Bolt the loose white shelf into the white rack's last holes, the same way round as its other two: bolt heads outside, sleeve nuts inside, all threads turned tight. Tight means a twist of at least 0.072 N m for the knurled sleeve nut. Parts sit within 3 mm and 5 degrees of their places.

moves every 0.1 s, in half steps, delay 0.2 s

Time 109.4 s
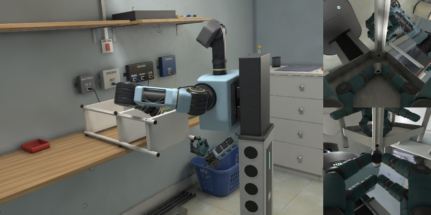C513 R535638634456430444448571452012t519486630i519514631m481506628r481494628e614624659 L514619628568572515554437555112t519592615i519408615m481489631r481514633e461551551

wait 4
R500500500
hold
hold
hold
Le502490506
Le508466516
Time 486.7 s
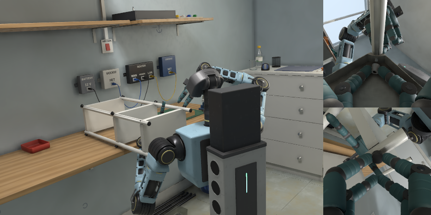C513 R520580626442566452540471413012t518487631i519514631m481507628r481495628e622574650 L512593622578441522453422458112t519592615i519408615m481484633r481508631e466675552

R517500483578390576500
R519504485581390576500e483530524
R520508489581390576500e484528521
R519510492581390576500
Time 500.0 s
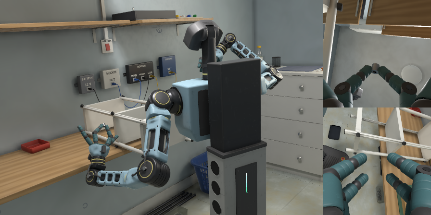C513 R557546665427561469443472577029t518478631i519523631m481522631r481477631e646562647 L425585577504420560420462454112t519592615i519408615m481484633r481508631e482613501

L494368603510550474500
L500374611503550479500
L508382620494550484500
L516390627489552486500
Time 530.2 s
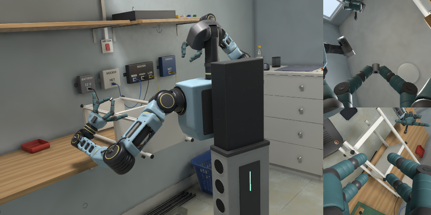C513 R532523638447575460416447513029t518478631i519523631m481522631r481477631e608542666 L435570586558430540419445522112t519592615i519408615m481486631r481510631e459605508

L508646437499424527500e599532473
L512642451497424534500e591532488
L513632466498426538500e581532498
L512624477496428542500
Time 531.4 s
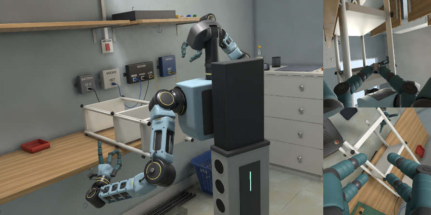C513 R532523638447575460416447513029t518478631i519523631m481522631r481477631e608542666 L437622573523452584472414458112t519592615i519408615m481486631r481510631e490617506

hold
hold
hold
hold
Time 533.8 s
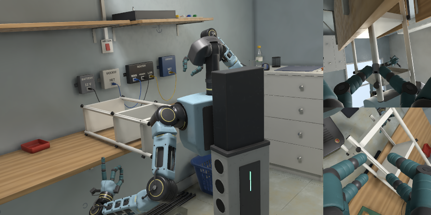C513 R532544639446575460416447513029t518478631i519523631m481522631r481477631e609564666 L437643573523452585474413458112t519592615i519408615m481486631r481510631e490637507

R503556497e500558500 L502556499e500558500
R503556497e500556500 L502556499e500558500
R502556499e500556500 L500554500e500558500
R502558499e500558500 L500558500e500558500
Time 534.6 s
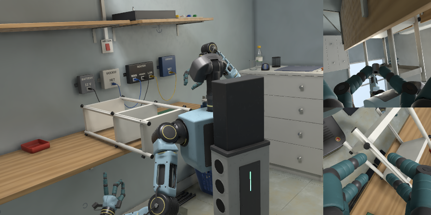C513 R532563639446575460416447513029t518478631i519523631m481522631r481477631e609581666 L437662574523452585474413458112t519592615i519408615m481486631r481510631e490655507

R502552499e497556500 L502552499e503558497
R502542499e493546498 L502542499e503552495
R502528499 L502528499e503538495
hold
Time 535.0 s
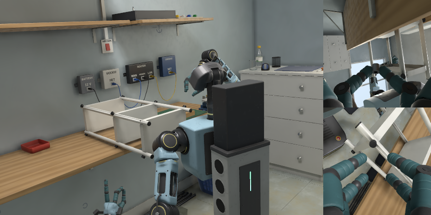C513 R532571639446575460416447513029t518478631i519523631m481522631r481477631e609590666 L437670573523452585474413458112t519592615i519408615m481486631r481510631e490664507

hold
hold
hold
R487524485 L501480504490506500500
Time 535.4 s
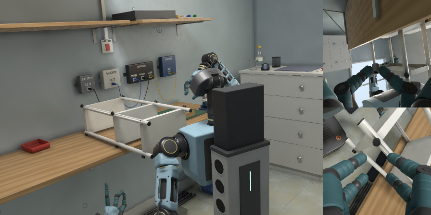C513 R532573639446575460416447513029t518478631i519523631m481522631r481477631e608592666 L437672573523453585474413458112t519592615i519408615m481486631r481510631e491667506

R473544473500498500500 L502458509478514502500
R464554465 L507428518461526503500
R466550465 L516410529450538502500
R477534475 L537410545446548500500
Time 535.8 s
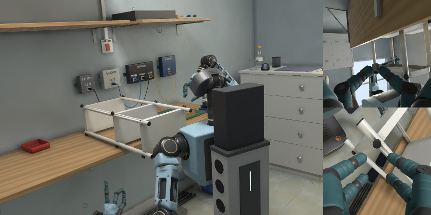C513 R529578636447575460416447513029t518478631i519523631m481522631r481477631e607594667 L437667575528460587473409468112t519592615i519408615m481486631r481510631e489663502

R490520485500500503500 L561422561448554496500
R498508494 L589454577457558489500e427444477
L609480589469556481500e430468500
L621506594487550475500e445498522
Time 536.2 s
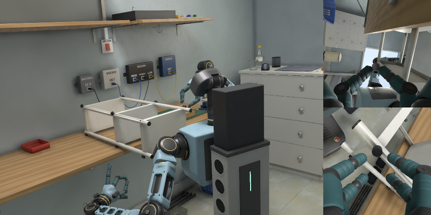C513 R526582633446574460416447512029t518478631i519523631m481522631r481477631e606596667 L445655583552484584468405502112t519592615i519408615m481486631r481510631e479652494

L625520596503540472500e462528539
L627520598518530472500
L625516599532520473500
L625500599545512473500
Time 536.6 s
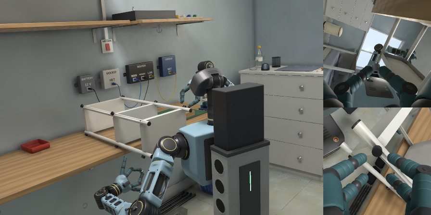C513 R526582633446574460417446513029t518478631i519523631m481522631r481477631e607596667 L464657597568479570457411514112t519592615i519408615m481486631r481510631e472654499

L622486599557504472500
L616468591566498467500
L607454580566490461500
L593444566564486455500
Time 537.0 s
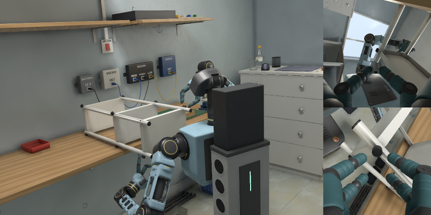C513 R526582633446574460417446512029t518478631i519523631m481522631r481477631e607596667 L484655613564447555442419490112t519592615i519408615m481486631r481510631e479668512

L579438552560484453500
L552426532549482462500
L526412512538482474500
L498400494523482487500
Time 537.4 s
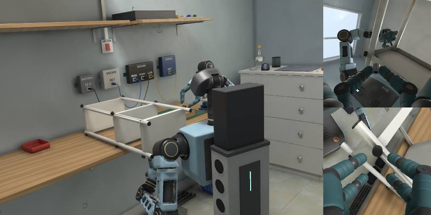C513 R526582633446574460417446513029t518478631i519523631m481522631r481477631e607596667 L495644621544420539428442463112t519592615i519408615m481486631r481510631e495677527

L481390480515484496500
L471386474510484502500
L469386471508484504500
L471388474511484504500
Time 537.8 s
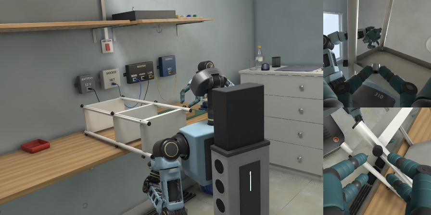C513 R526582633446574460417446513029t518478631i519523631m481522631r481477631e607596667 L492628618539415536430447452112t519592615i519408615m481486631r481510631e499677528

L479392478513486503500
L495402488517490502500
L513414500522496498500
L527426511526502497500
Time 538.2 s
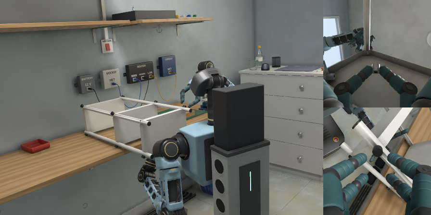C513 R526582633446574460417446513029t518478631i519523631m481522631r481477631e607596667 L490612616538414533434450444112t519592615i519408615m481486631r481510631e498678529

L538434518529506497500
L545440520528508500500
L549444522527508504500
L551452521520510515500
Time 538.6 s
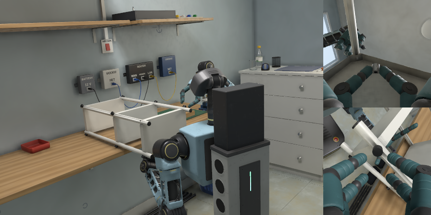C513 R526582633446574460417446513029t518478631i519523631m481522631r481477631e607596667 L494602618537410520432458439112t519592615i519408615m481486631r481510631e499680540

L552460519509512526500
L554474518496516542500
L551484515486518555500
L546492512483516555500
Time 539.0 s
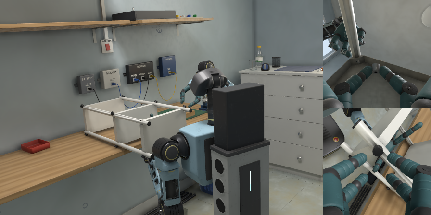C513 R526582633446574460417446513029t518478631i519523631m481522631r481477631e607596667 L504595621551415511434453441112t519592615i519408615m481486631r481510631e494680550

L538496508482512548500
L525498505488508533500
hold
hold
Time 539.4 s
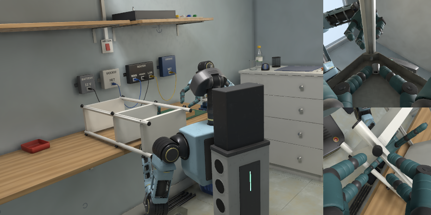C513 R526582633446574460417446513029t518478631i519523631m481522631r481477631e607596667 L509595623570429512443435450112t519592615i519408615m481486631r481510631e478678553

hold
hold
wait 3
R497500497
hold
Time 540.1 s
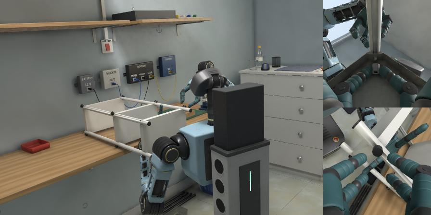C513 R526582633446574460417446513029t518478631i519523631m481522631r481477631e607596667 L510595623572432512445432451112t519592615i519408615m481486631r481510631e476677554

hold
hold
R502498499
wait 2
R499502496t500503499i500496499m500496499r500504499 L504496499
R496506493t500507498i500490497m500490497r500510497 L507494499
R493510488t500501500i500499500m500499500r500501500 L510492500499500498500
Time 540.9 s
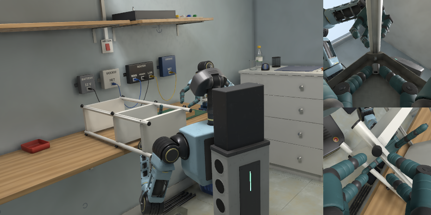C513 R526582633446574460417446513028t518478631i519522631m481522631r481478631e606596667 L510595623572432512445432451112t519592615i519408615m481486631r481510631e476677554

R490512488500502497500 L510492500
R490512488 L509492498
R491512489 L507494499
R492510491500500500500
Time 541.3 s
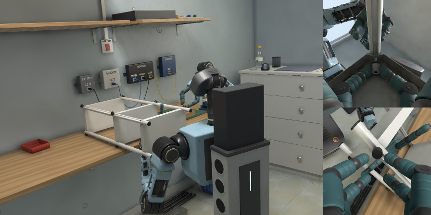C513 R525584632446574460416447513023t518480631i519520631m481519631r481480631e606597668 L511594623572432513445433451112t519592615i519408615m481486631r481510631e476677555

R494508492
L502498499
hold
hold
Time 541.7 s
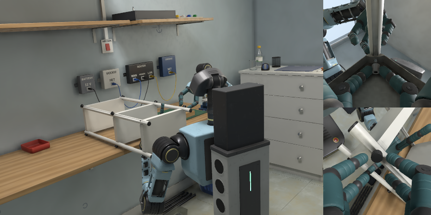C513 R523585631447575460416447513025t518479631i519521631m481520631r481479631e605597668 L512593623572432513445433451112t519592615i519408615m481486631r481510631e476677555

hold
Rt500505500i500495500m500495500r500505500
hold
Rt500505500i500495500m500495500r500505500
Rt500505500i500495500m500495500r500505500
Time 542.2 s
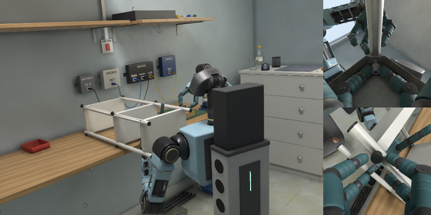C513 R523585630447575460416447513019t518483631i519518631m481517631r481482631e605597668 L512593623572432513445433451112t519592615i519408615m481486631r481510631e476677555

Ri500495500m500495500r500505500
Rt500504499i500493498m500494498r500506498
Rt500508496i500486494m500489495r500512495
Rt500512494i500480491m500484492r500516492
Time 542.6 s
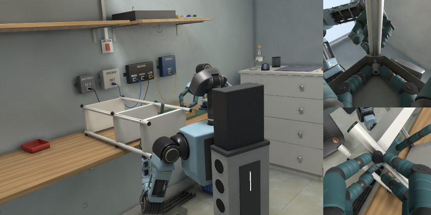C513 R523585630447575460416447513014t518485632i519516632m481512631r481488631e605597668 L512593623572432513445432451112t519592615i519408615m481486631r481510631e476677555

Ri500481491m500487493
Rt500513495i500480491m500489495r500511495
Rr500511495
hold
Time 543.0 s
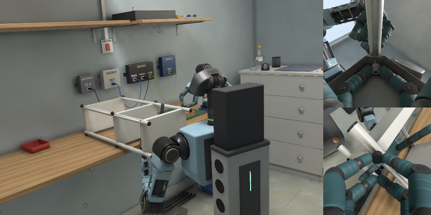C513 R523585630447575460416447513012t518487630i519514631m481506628r481494628e605597668 L512593623572432513445433451112t519592615i519408615m481486631r481510631e476677555

hold
L504498499
L506498501
L506496501
L506494501
L506494501
L506494501
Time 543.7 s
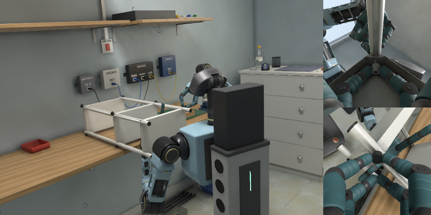C513 R523585630447575460416447513012t518487630i519514631m481506628r481494628e605597668 L513593623572432513445433451112t519592615i519408615m481486631r481510631e476677555

L504494502
L504494502
L504496502
L504496502
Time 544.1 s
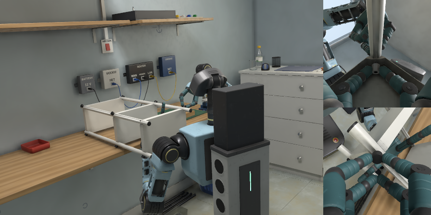C513 R523585630447575460416447513012t518487630i519514631m481506628r481494628e605597668 L513592624572432513445433451112t519592615i519408615m481486631r481510631e476677556

hold
hold
L502498499500498500500
hold
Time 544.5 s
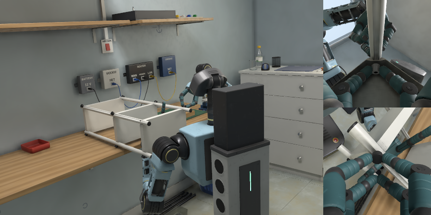C513 R523585630447575460416447513012t518487630i519514631m481506628r481494628e605597668 L514592624572432513445432451112t519592615i519408615m481486631r481510631e476677557

hold
hold
R506504495477532478500
R512506493452564457500e523478494
R517508489432594436500 Le492496499
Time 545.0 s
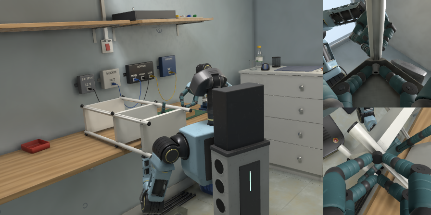C513 R523585630447575460416447513012t518487630i519514631m481506628r481494628e605597668 L514592624572432513445432451112t519592615i519408615m481486631r481510631e476677557

R517506486425606430500
R517502483422608427500
R516500482421610425500
R513496479419610427500
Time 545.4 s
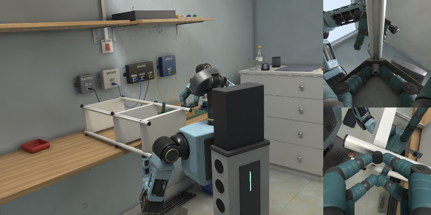C513 R526586629451576458424486563012t518487630i519514631m481506628r481494628e610592666 L514592624572432513445432451112t519592615i519408615m481486631r481510631e475676556

R511494478419610427500e529468484
R505490478419610427500
R502488477419610424500
R496486480419610424500
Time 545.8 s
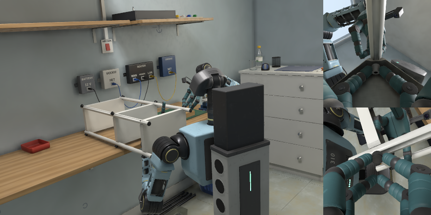C513 R528585626454575452485547587012t518487631i519514631m481506628r481494628e614588664 L514592624572432513445432451112t519592615i519408615m481486631r481510631e475676556

R493484482419610424500
R490484485419610427500e522468479
R487484487419610427500
R484486493419610427500
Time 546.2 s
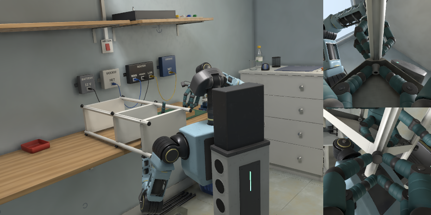C513 R527583623454571447552570549012t518486631i519514631m481506628r481494628e617583661 L514592624572432513445432451112t519592615i519408615m481486631r481510631e475676556

R482486497419610427500
R480488501419610427500 L502496499
R481490505421610425500e520466474
R481494508421610425500e520464471
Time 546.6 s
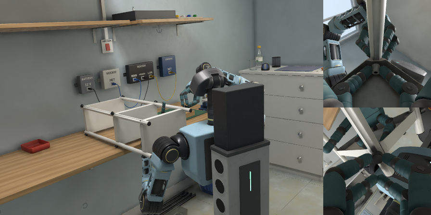C513 R524581623448567446585549479012t518487631i519514631m481506628r481494628e620579658 L514592624572432513445432451112t519592615i519408615m481486631r481510631e475676556

R482496510419610427500e517462468
R485500513419612427500
R487504516419612427500
R491506518419612427500
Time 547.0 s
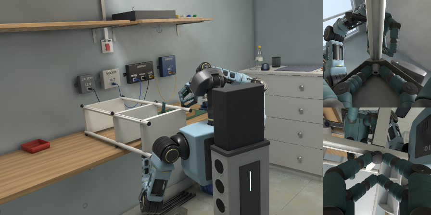C513 R521580625443565449564496423012t518487631i519514631m481506628r481494628e623573653 L514592624572432513445432451112t519592615i519408615m481486631r481510631e475676557

R494510518419610427500
R497512515419610427500
R501514514421610425500e507460458
R506514513421610425500e505468465
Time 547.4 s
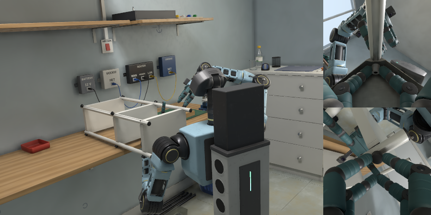C513 R520581627441567455510450414012t518487631i519514631m481506628r481494628e625568648 L514592624572432513445432451112t519592615i519408615m481486631r481510631e475676557

R509516511421610425500e503470466
R514516507419612427500i500479490 L504498499
R515516503423606428500
R513512500444578448500
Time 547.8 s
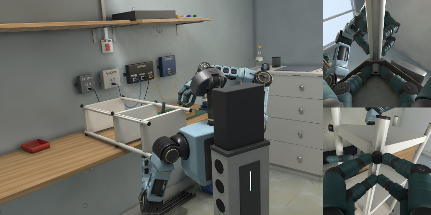C513 R521583630443571459445430455012t518487631i519514631m481506628r481494628e626563643 L514592624572432513445432451112t519592615i519408615m481486631r481510631e475676557

R507508499466546468500 L502498499
R502504499
hold
hold
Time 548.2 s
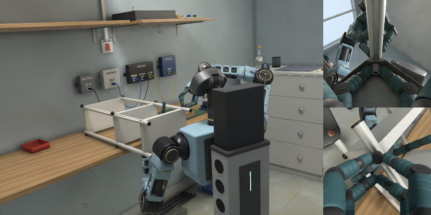C513 R523585631446574460418443505011t518487631i519514631m481506628r481494628e626560639 L514592624572432513445432451112t519592615i519408615m481486631r481510631e475676557

hold
R500498497
R502498499
R503496500 L500500497
R503496500
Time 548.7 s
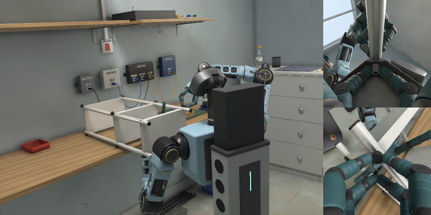C513 R523585631446574460418443506011t518487631i519514631m481506628r481494628e626560639 L514592624572432513445432451112t519592615i519408615m481486631r481510631e475676557

R503496500
hold
hold
Rt500509497i500484493m500492496r500508496
Rt500503499i500494498m500497499r500503499
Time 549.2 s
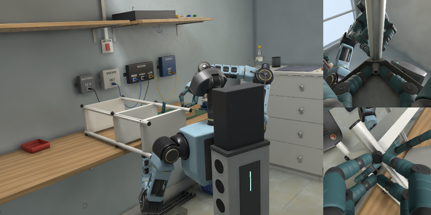C513 R523585631446574460418443506012t518486631i519514631m481506628r481494628e626560639 L514592624572432514445432451112t519592615i519408615m481486631r481510631e475676556

Rt500499500i500501500m500501500r500499500
Rt500497500i500503500m500503500r500497500
Rt500495500i500505500m500505500r500495500
Rt500493499i500506499m500510501r500490501
Rt500496500i500504500m500510502r500490502
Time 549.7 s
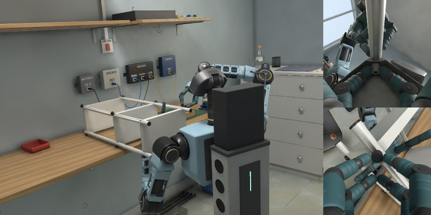C513 R523584631446574460418443506018t518483631i519517631m481509628r481491628e626560639 L514592624572432514445432451112t519592615i519408615m481486631r481510631e475676556

Rm500509502r500491502
R500498497505494503500
R495496497526466522500
R488492495550434545500m500502501r500498501
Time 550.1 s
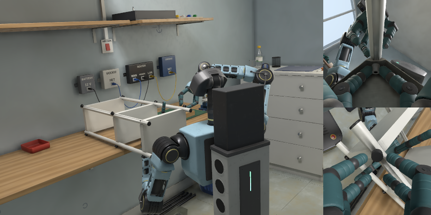C513 R523584631446574460418442504026t518479631i519521631m481519630r481481631e626560639 L514592624572432513445432451112t519592615i519408615m481486631r481510631e475676556

R485488491568408564500
R485486489577394572500 L500498500
R490484485581388576500e493536542 L500498500
R493484482583386576500 L501498502
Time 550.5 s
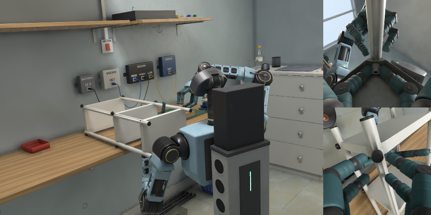C513 R521583630442571459450430450026t518479631i519521631m481521631r481479631e626564644 L514592624572432514445432451112t519592615i519408615m481486631r481510631e475676556

R498484481583386576500 L500498500
R501486479583386576500
R506488479582386578500
R509492477582386578500
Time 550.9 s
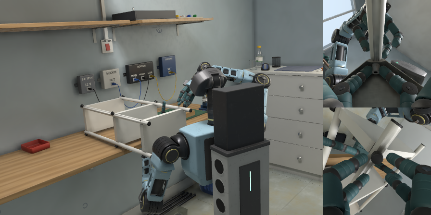C513 R520581627441567455510451414026t518479631i519521631m481521631r481479631e624570650 L514592624572432513445432451112t519592615i519408615m481486631r481510631e475676557

R513496479582386578500e484536531
R515500480583386576500e483534530
R517502483583386576500e483532527
R520506486583386576500e480534526
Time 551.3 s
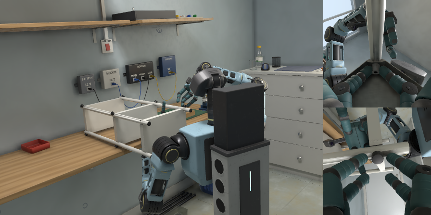C513 R522580624445565448575512435026t518479631i519521631m481521631r481479631e622576655 L514591624572432514445432451112t519592615i519408615m481486631r481510631e475676557

R521508491582386578500e479534525
R519512495582386578500
R518514500583386576500
R518514503583386576500
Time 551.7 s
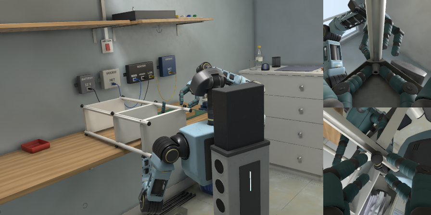C513 R525581623450568446580561502026t518479631i519521631m481521631r481479631e619581659 L514592624572432514445432451112t519592615i519408615m481486631r481510631e475676557

R515516509583386576500
R512516511583386576500e474530519
R506516513583386576500e474528516
R503514516583386576500e474530516
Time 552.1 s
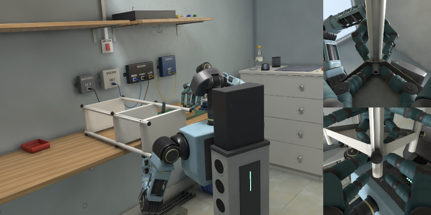C513 R528584624453572448538569562026t518479631i519521631m481521631r481479631e616586663 L514591624572432514445432451112t519592615i519408615m481486631r481510631e475676557

R498510517583386576500e471530516
R495508519583386576500e470530514
R491506518585386575500e469528513
R487504516585386575500e466532512
